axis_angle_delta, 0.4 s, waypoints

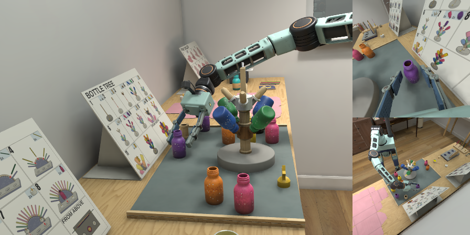R 678 310 64, -1 82 -57, 100 1 0, 60. Base. Camera 59 1218 458, 55 -79 -28, -83 -55 -8

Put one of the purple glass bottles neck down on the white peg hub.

position: 0.1 0.6 -1.2; rotation: 0.00 0.00 -1.00 0.5; gripper: 3.3
